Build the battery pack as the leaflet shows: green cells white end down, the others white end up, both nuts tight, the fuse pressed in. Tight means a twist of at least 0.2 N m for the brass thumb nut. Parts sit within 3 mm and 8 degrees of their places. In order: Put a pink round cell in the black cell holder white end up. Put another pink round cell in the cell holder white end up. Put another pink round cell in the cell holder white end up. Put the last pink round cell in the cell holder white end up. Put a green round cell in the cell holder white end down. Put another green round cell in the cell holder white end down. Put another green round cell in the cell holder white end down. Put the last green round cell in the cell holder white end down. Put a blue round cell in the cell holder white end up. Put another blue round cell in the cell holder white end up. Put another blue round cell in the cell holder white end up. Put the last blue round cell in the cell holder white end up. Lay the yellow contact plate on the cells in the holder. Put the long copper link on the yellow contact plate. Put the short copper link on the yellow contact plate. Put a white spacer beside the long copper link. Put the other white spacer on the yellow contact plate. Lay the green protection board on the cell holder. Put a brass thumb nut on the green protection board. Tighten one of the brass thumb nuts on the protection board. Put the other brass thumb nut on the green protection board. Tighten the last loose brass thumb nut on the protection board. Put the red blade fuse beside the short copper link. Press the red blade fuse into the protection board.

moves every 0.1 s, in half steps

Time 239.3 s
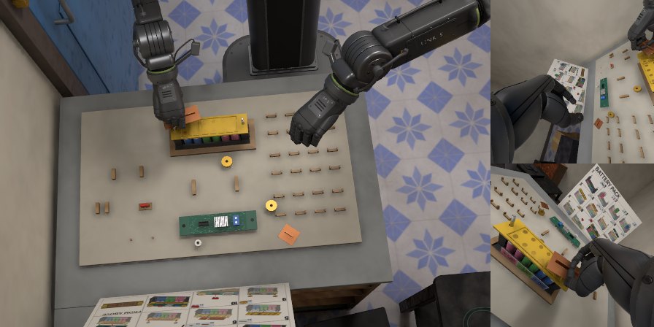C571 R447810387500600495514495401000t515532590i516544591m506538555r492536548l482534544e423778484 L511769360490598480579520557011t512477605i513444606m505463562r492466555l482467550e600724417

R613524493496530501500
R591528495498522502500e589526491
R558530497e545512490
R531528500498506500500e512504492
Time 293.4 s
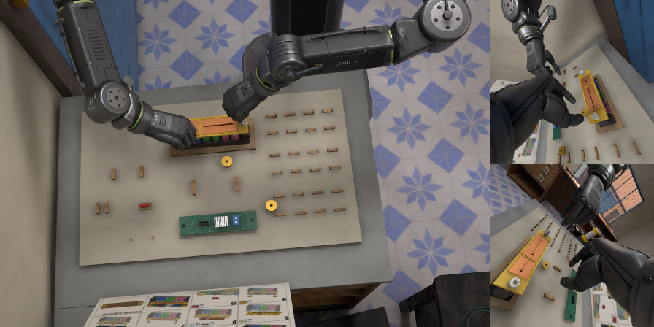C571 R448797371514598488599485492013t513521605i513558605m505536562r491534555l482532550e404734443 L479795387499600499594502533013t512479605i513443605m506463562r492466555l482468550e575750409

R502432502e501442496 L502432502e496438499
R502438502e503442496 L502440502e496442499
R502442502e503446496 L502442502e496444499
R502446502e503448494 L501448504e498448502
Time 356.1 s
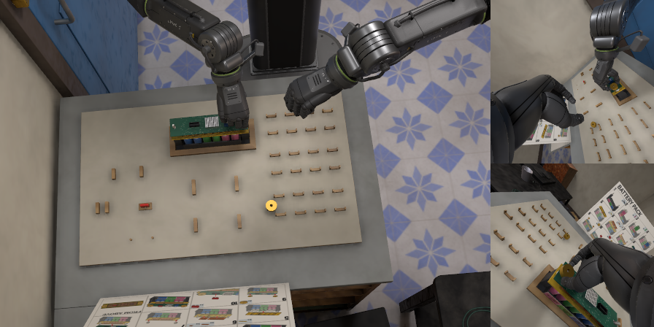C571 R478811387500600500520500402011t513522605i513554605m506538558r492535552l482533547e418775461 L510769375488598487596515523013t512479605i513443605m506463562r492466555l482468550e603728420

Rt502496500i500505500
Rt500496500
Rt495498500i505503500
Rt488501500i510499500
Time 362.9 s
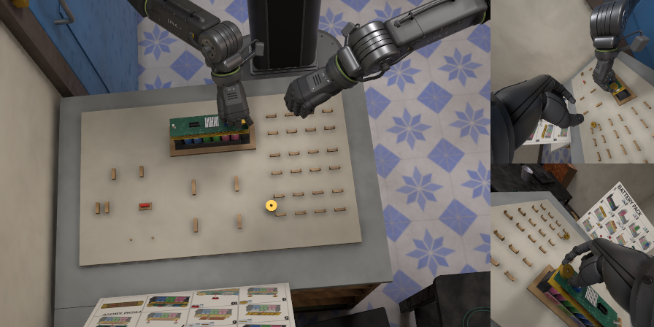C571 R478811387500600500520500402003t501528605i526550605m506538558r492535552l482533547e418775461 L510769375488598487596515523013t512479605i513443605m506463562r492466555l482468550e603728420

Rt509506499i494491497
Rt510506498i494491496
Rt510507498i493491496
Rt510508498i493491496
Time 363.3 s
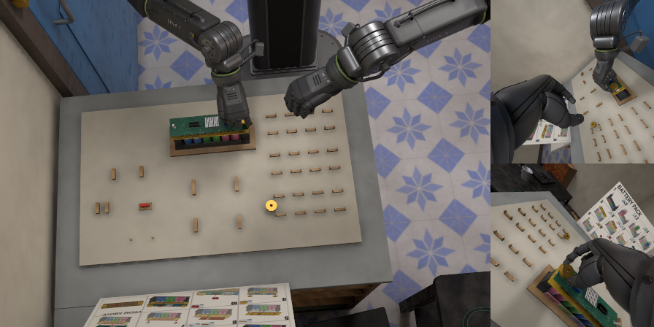C571 R478811387500600500520500402006t504526604i523551606m506538558r492535552l482533547e418775461 L510769375488598487596515523013t512479605i513443605m506463562r492466555l482468550e603728420

Rt511509497i493491496
Rt511510497i494490496
Rt510511496i495489496
Rt509512496
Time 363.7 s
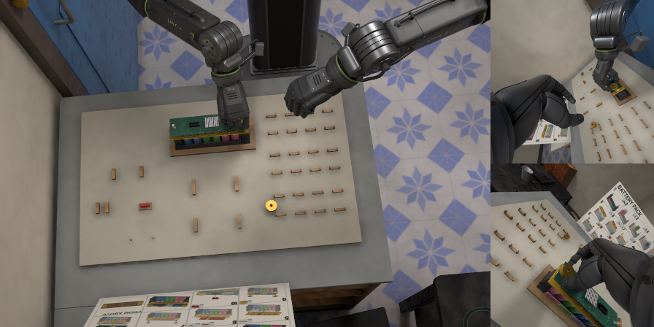C571 R478811387500600500520500402011t511523605i515554606m506538558r492535552l482533547e418775461 L510769375488598487596515523013t512479605i513443605m506463562r492466555l482468550e603728420

Rt504500500i497500500
Rt503498500i499503500
Rt501496500i499505500
Rt499497500i502503500
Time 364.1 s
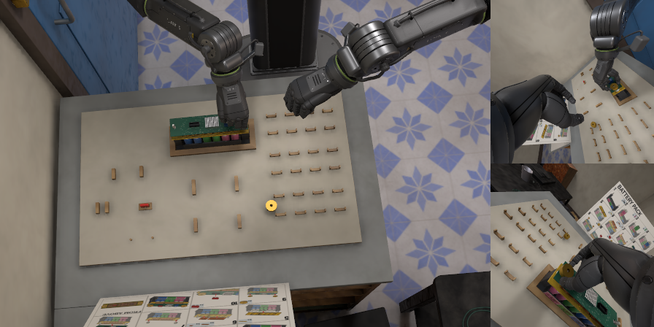C571 R478811387500600500520500402015t515520605i512557606m506538558r492535552l482533547e418775461 L510769375488598487596515523013t512479605i513443605m506463562r492466555l482468550e603728420

Rt492499500i507501500
Rt487503500i513497500
Rt485506500i514494500
Rt491508500i509493500
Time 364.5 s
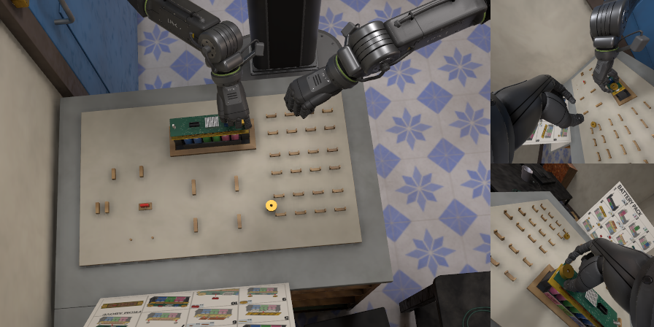C571 R478811387500600500520500402014t503521605i524556606m506538558r492535552l482533547e418775461 L510769375488598487596515523013t512479605i513443605m506463562r492466555l482468550e603728420

Rt500510499i501491499
Rt507512498i494488497
Rt509512498i492487496
Rt509506500i493490497
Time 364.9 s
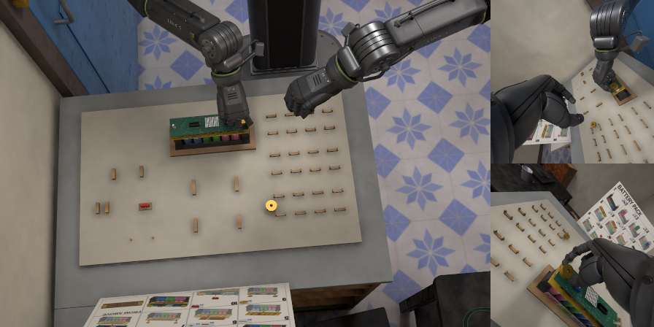C571 R478811387500600500520500402003t501529604i526550606m506538558r492535552l482533547e418775461 L510769375488598487596515523013t512479605i513443605m506463562r492466555l482468550e603728420

Rt510506500
Rt511506498i494491496
Rt511507498i493490496
Rt512508497
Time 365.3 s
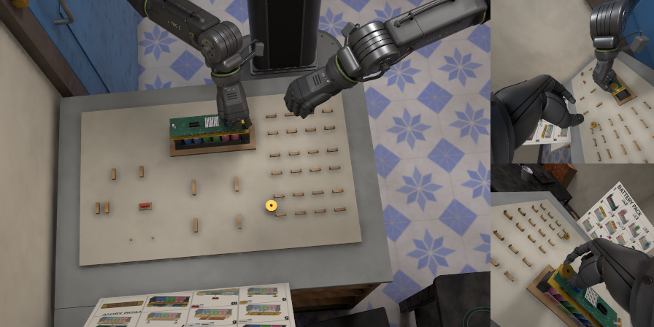C571 R478811387500600500520500402006t504526604i523553606m506538558r492535552l482533547e418775461 L510769375488598487596515523013t512479605i513443605m506463562r492466555l482468550e603728420

Ri493489496
Rt511510497
Ri496488496
Rt508512496i498488496
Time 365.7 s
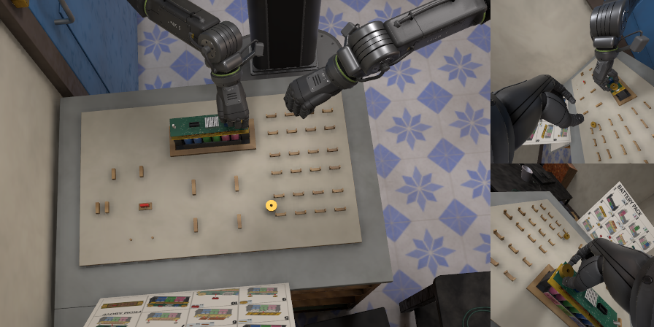C571 R478811387500600500520500402010t511523605i515554606m506538558r492535552l482533547e418775461 L510769375488598487596515523013t512479605i513443605m506463562r492466555l482468550e603728420

Rt504498500i497501500
Rt503495500i498504500
Rt502495500i500505500
Rt496497500i505503500
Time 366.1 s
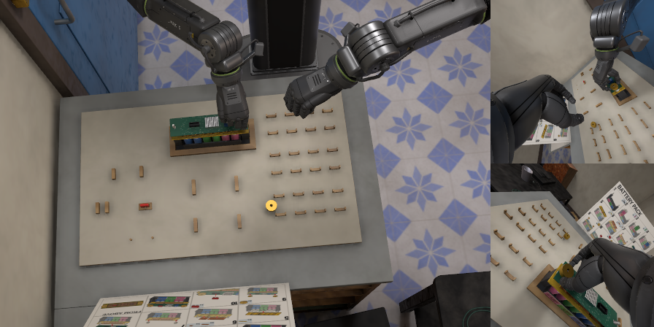C571 R478811387500600500520500402016t514519605i512558606m506538558r492535552l482533547e418775461 L510769375488598487596515523013t512479605i513443605m506463562r492466555l482468550e603728420

Rt489501500i511499500
Rt485505500i514495500
Rt488508499i511493499
Rt496509500i504492499
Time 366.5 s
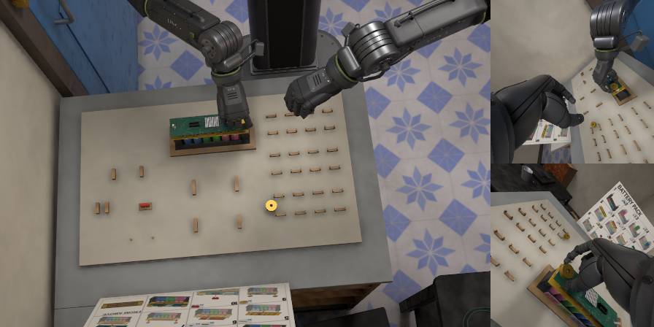C571 R478811387500600500520500402014t502521605i525556606m506538558r492535552l482533547e418775461 L510769375488598487596515523013t512479605i513443605m506463562r492466555l482468550e603728420

Rt504511499i497489498
Rt509512499i493487497
Rt510507499i493490497
hold
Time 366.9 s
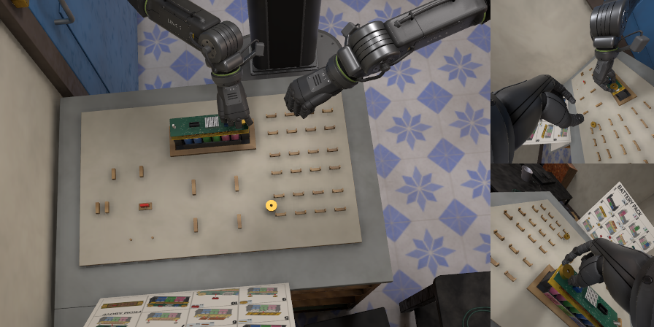C571 R478811387500600500520500402002t501529604i526550606m506538558r492535552l482533547e418775461 L510769375488598487596515523013t512479605i513443605m506463562r492466555l482468550e603728420

Rt510506499i493491496
Rt510507498
Rt510508498i493490496
Rt511509497
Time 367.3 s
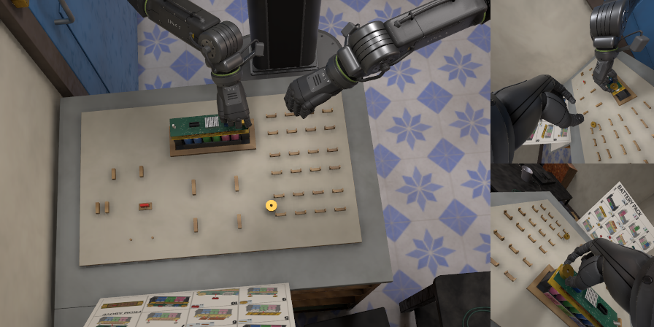C571 R478811387500600500520500402008t506525605i521553606m506538558r492535552l482533547e418775461 L510769375488598487596515523013t512479605i513443605m506463562r492466555l482468550e603728420

Ri494489496
Rt509511496i495488496
Rt508512496
Rt504499500i498500500
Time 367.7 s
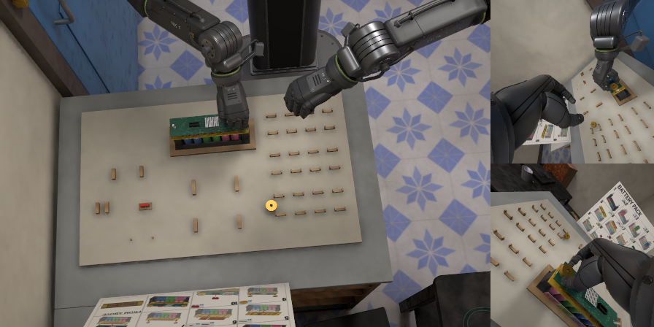C571 R478811387500600500520500402011t513523605i513554606m506538558r492535552l482533547e418775461 L510769375488598487596515523013t512479605i513443605m506463562r492466555l482468550e603728420

Rt502496500i499503500
Rt501495500i499504500
Rt497497499i502503499
Rt491499500i509501500
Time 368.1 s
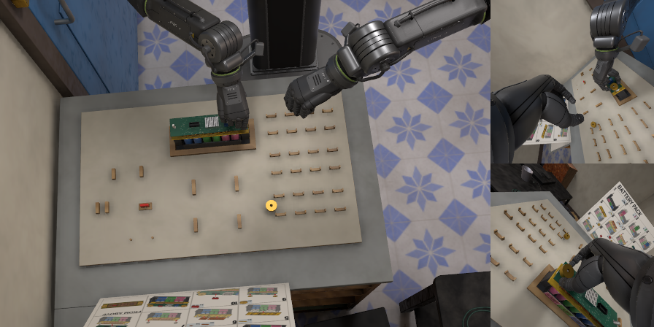C571 R478811387500600500520500402017t514518605i513558606m506538558r492535552l482533547e418775461 L510769375488598487596515523013t512479605i513443605m506463562r492466555l482468550e603728420

Rt486504500i514497500
Rt486507500i513494500
Rt493508500i507492500
Rt501510499i499490498
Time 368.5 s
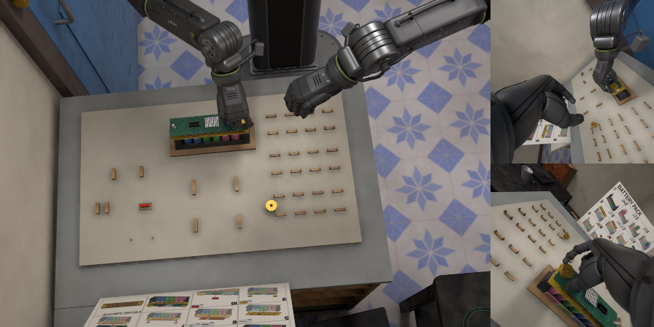C571 R478811387500600500520500402011t500522605i527555606m506538558r492535552l482533547e418775461 L510769375488598487596515523013t512479605i513443605m506463562r492466555l482468550e603728420

Rt508512499i494488497
Rt509511498i493488496
Rt509506499i494491497
Rt510506499i494491497
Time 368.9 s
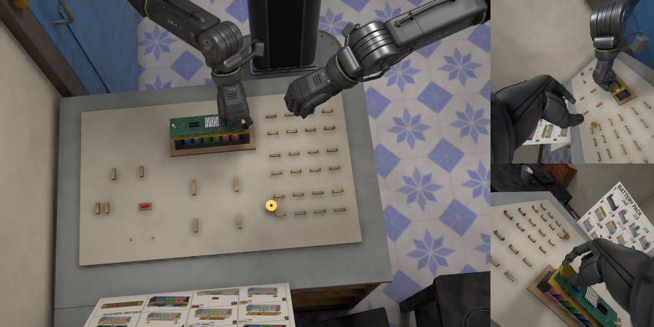C571 R478811387500600500520500402002t502529604i526549605m506538558r492535552l482533547e418775461 L510769375488598487596515523013t512479605i513443605m506463562r492466555l482468550e603728420

Ri493492497
Rt511507498i493491496
Rt511508497i493491496
Rt511509497i493490496
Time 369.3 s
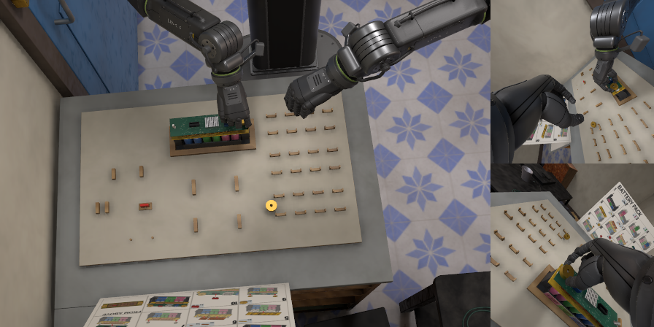C571 R478811387500600500520500402007t506525604i521553606m506538558r492535552l482533547e418775461 L510769375488598487596515523013t512479605i513443605m506463562r492466555l482468550e603728420

Rt511510497
Rt510511497i496488496
hold
Rt505498500i498502500
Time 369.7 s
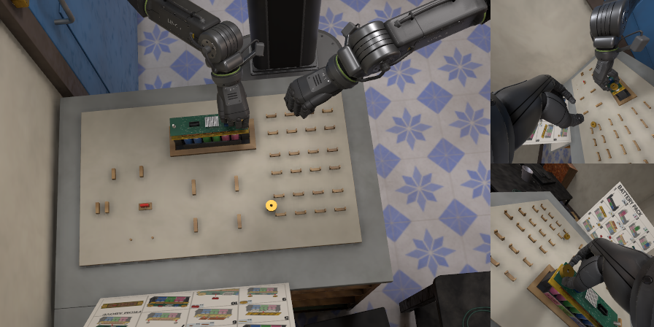C571 R478811387500600500520500402010t511523605i514554606m506538558r492535552l482533547e418775461 L510769375488598487596515523013t512479605i513443605m506463562r492466555l482468550e603728420

Rt504495500i499505500
Rt501496500i500505500
Rt494498500i505502500
R502500502t487502500i511498500
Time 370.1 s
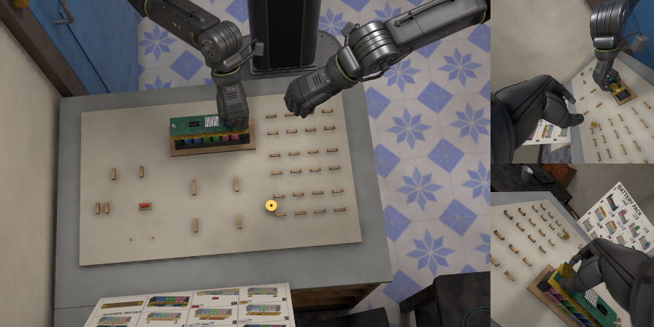C571 R478811387500600500520500402017t514519605i513559606m506538558r492535552l482533547e418775461 L510769375488598487596515523013t512479605i513443605m506463562r492466555l482468550e603728420

Rt485506500i514494500
Rt489507500i510493500
Rt498509499i503492499
Rt506511499i496489498
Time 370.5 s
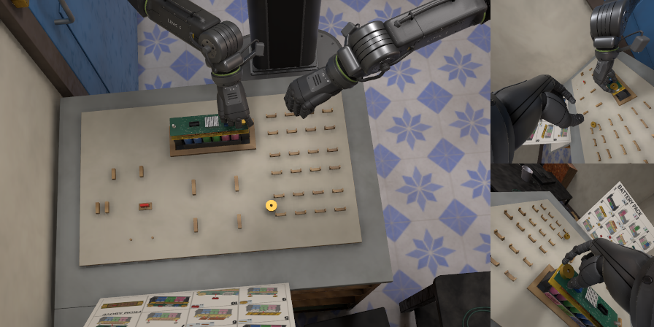C571 R478811387500600500520500402009t499524605i527553606m506538558r492535552l482533547e418775461 L510769375488598487596515523013t512479605i513443605m506463562r492466555l482468550e603728420

Rt510512498i493488496
Rt510506499i494491497
Ri494491497
Rt510506499i494491497
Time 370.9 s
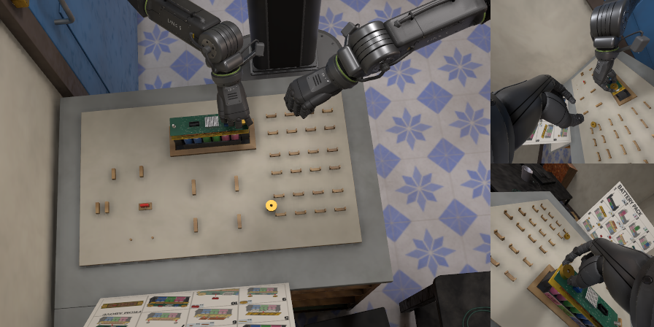C571 R478811387500600500520500402003t502528604i525550606m506538558r492535552l482533547e418775461 L510769375488598487596515523013t512479605i513443605m506463562r492466555l482468550e603728420

Rt510507498i493492496
Rt512507498i493491496
Rt512508497i493491496
Rt512509497i494490496
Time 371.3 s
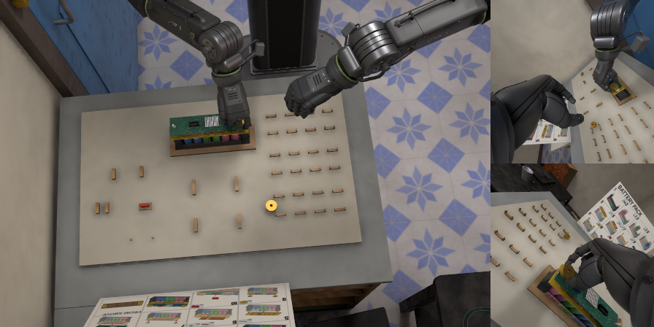C571 R479811387500600500520500402007t504525604i520553606m506538558r492535552l482533547e418775461 L510769375488598487596515523013t512479605i513443605m506463562r492466555l482468550e603728420

Rt512510497i495489496
hold
Rt507510497i499490497
Rt506503499i499497499
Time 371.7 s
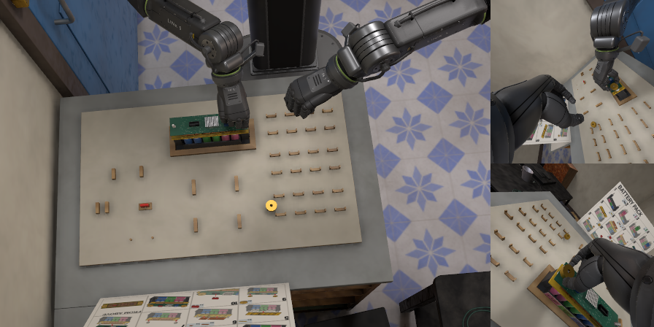C571 R479811387500600500520500402011t510523604i513554605m506538558r492535552l482533547e418775461 L510769375488598487596515523013t512479605i513443605m506463562r492466555l482468550e603728420

Rt506496500i499504500
Rt506495500i499505500
Rt502496500
hold
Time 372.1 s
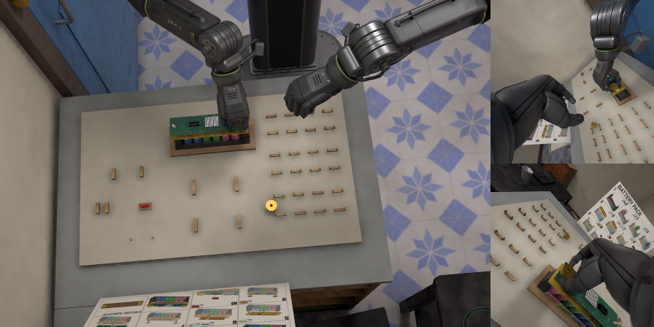C571 R478811387500600500520500402017t515518604i512559606m506538558r492535552l482533547e418775461 L510769375488598487596515523013t512479605i513443605m506463562r492466555l482468550e603728420

Ri501501500
Ri500501500
Rm500500501
Rt498501501m500499504r500499503l500500501
hold
Rt498503500i500496500r500499503l500499503
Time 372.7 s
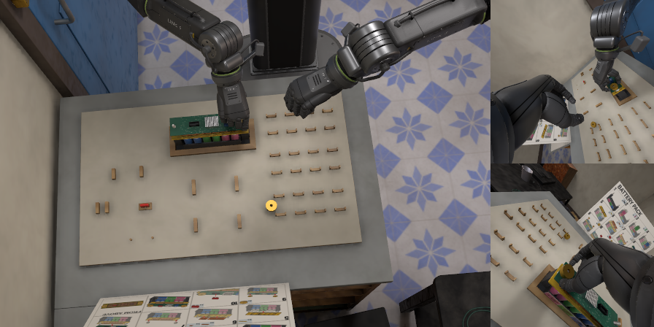C571 R478811387500600500520500402018t513518605i512560606m506537561r492534554l482533548e418775461 L510769375488598487596515523013t512479605i513443605m506463562r492466555l482468550e603728420

Rt499506500i500494500
Rt500507500i500494500
Ri500494500
Rt501503499i501496499
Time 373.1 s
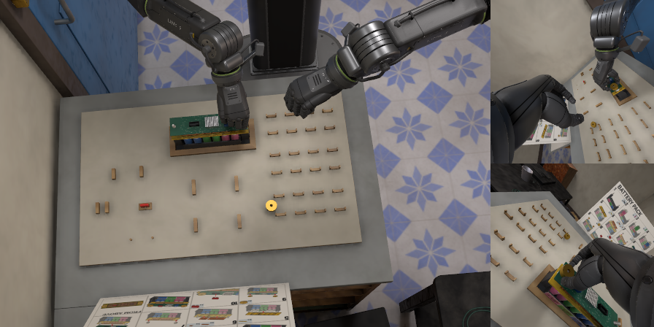C571 R478811387500600500520500402012t512522605i513556606m506537562r492534555l482532550e418775461 L510769375488598487596515523013t512479605i513443605m506463562r492466555l482468550e603728420

Rt501507497i502491497m500500499r500500499l500501499
Rt501511497i502488496m500500497r500500497l501500498
Rt501511497
Rm500500497l501500498
Rm500500497r500500498l501500498
Rr500500498
Rm500500497r500500498l500500498
hold
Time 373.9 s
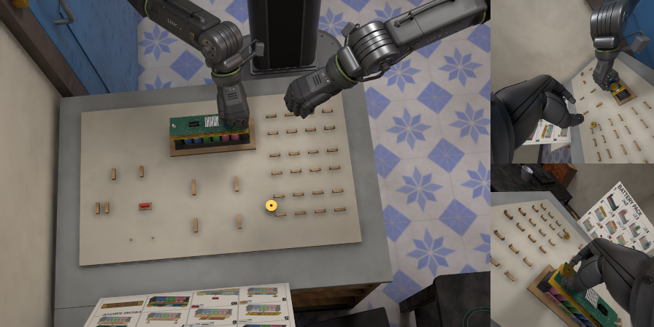C571 R478811387500600500520500402011t512523604i513555605m506537557r492533551l483533546e418775461 L510769375488598487596515523013t512479605i513443605m506463562r492466555l482468550e603728420

Rm500500498r500500498l500500498
Rm500500498r500500498
hold
hold
Rm500501499r500501499l500501499
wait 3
Rr499501499l500501499
hold
hold
Rt501509498i501491498m500500501r500500501l500500501
Rt500499500i500501500r500499502
Rt500495500i501505500m500500502l500499502
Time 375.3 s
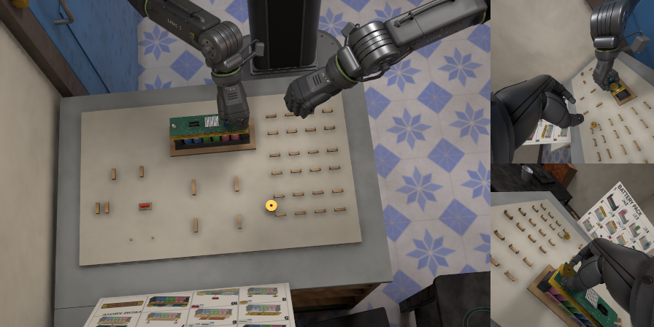C571 R478811387500600500520500402012t512522604i513555606m506538554r491534548l482534544e418775461 L510769375488598487596515523013t512479605i513443605m506463562r492466555l482468550e603728420

Rt496496500i505504500m500500502r500499502
Rt490499500i509500500m500500502r500500502l501499502
Rt486505500i512495500m500500502
Rt488507500i511493500r500500502
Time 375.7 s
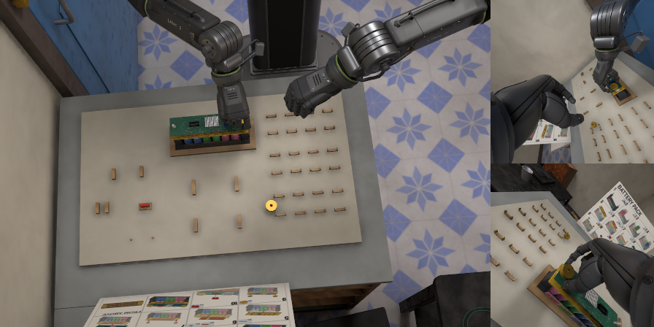C571 R478811387500600500520500402016t506519605i519558606m506538556r492534550l482533546e418775461 L510769375488598487596515523013t512479605i513443605m506463562r492466555l482468550e603728420

Rt495509500i505492499m500500502l500500501
Rt504510499i498490498
Rt509512499i493488497
Rt511507499r500500501
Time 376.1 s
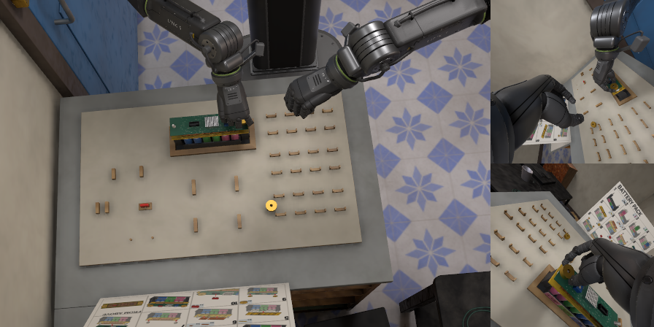C571 R479811387500600500520500402002t500529605i526550605m506538558r492534552l482533547e418775461 L510769375488598487596515523013t512479605i513443605m506463562r492466555l482468550e603728420

Ri494491497
Rt510505499i494492497l501500501
Rt510506499m500500501
Rt511506498i493492496
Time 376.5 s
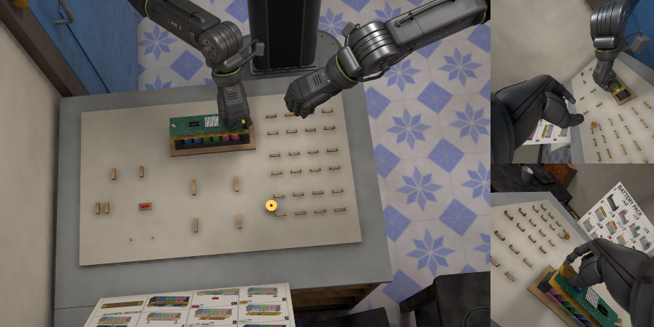C571 R479811387500600500520500402003t501529604i523551606m506538558r492534553l482533547e418775461 L510769375488598487596515523013t512479605i513443605m506463562r492466555l482468550e603728420

Rt512507498i493491496
Rt513507498i493491496
Rt514509498
hold
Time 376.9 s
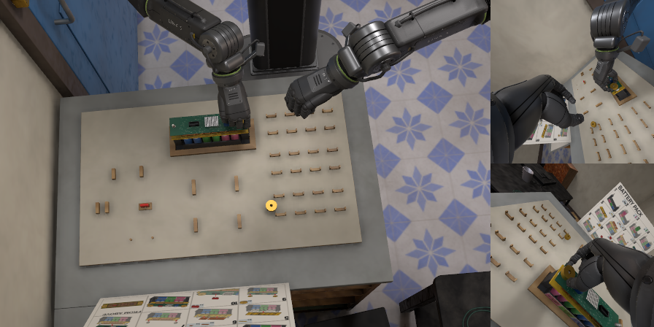C571 R479811387500600500520500402008t503525604i516553606m506538559r492534553l483533548e418775461 L510769375488598487596515523013t512479605i513443605m506463562r492466555l482468550e603728420

Rt510510498i499490497
Rt509505499i498494498
Rt507496500i498503500
Rt506493500i498506500
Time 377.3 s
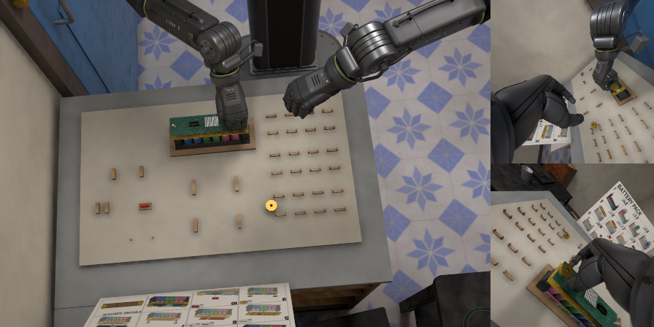C571 R478811387500600500520500402008t508525604i513554605m506538559r492534553l483533548e418775461 L510769375488598487596515523013t512479605i513443605m506463562r492466555l482468550e603728420

hold
hold
Rt500499500i501501500
Rt499499500
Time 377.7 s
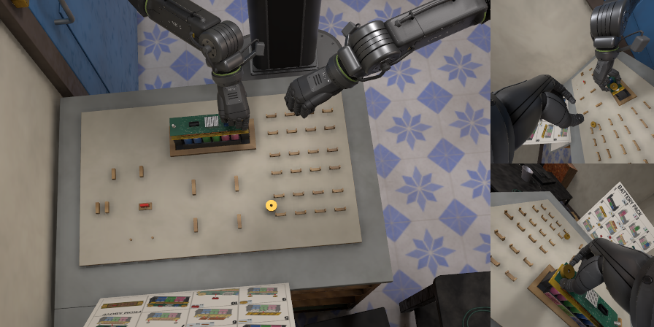C571 R479811387500600500520500402018t513518604i512559605m506538559r492534553l483533548e418775461 L510769375488598487596515523013t512479605i513443605m506463562r492466555l482468550e603728420

Rt500501500i500501500
Rt500500501m500499503r500500501l500500501
Rm499499503r500500502
Rt500499500i500501500l500500501
Rt500498500i501502500l500500502
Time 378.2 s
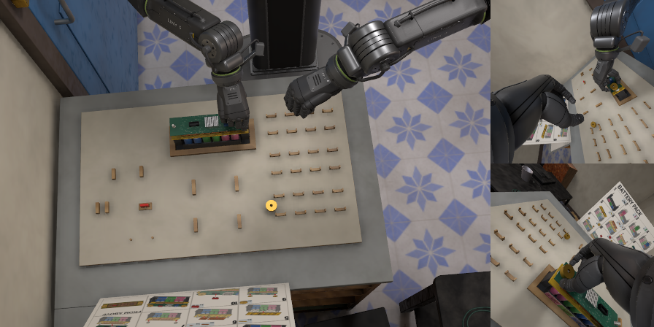C571 R478811387500600500520500402019t513518605i513561605m505537562r492534555l482533549e418775461 L510769375488598487596515523013t512479605i513443605m506463562r492466555l482468550e603728420

Rm500500501r500500501
Ri500501500
hold
R500488502 L507508507
R500474502 L513522515
R505462487500506500500 L525546527
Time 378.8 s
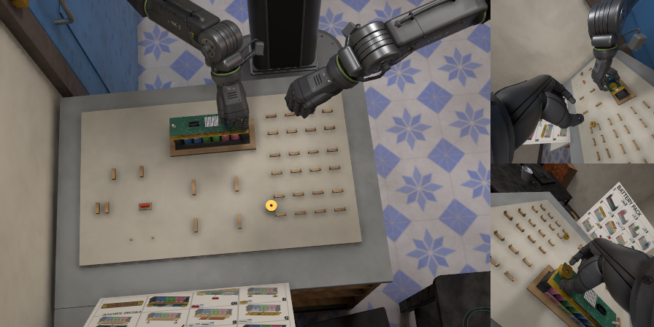C571 R478810387500600500520500402020t513516605i513562605m505537562r492534555l482533550e418775461 L510770375488598487596515523013t512479605i513443605m506463562r492466555l482468550e604728421

R512458468500512500500 L537570542
R524464441500522500500e538500430 L547594554
R536474421500532498500e506448363 L555614562
R540486408500542498500e482388307 L556618560
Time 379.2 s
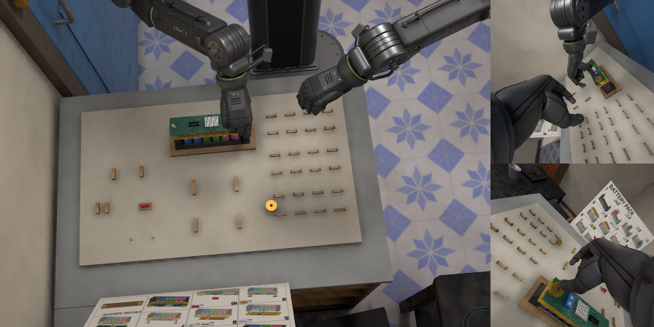C571 R482804379500600500510500400020t513516605i513562605m505537562r492534555l482533550e422774450 L518784383488598486596515523013t512479605i513443605m506463562r492466555l482468550e610734428

R531496400500550500500e489348292 L550612557
R520504398502556502500e521346315 L538592544
R514506397500558502500e557368352 L527570532
R517510399500558502500e586408390 L515546519
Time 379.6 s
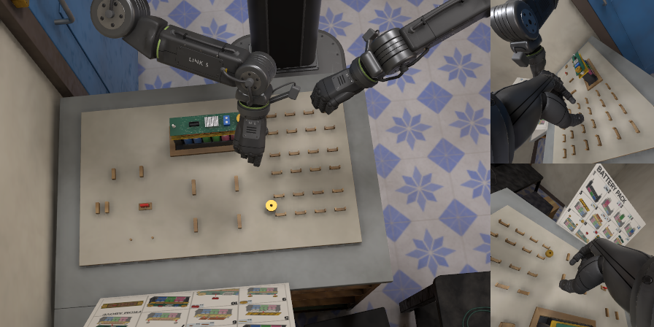C571 R488805363500600501481501402020t513516605i513562605m505537562r492534555l482533550e424751418 L525801390488598487596515523013t512479605i513443605m506463562r492466555l482468550e614740436

R521518402498558500500e605446422
R525538413498556500500e618472445
R525560425498552500500e627488463
R519572445498544500500e621504483
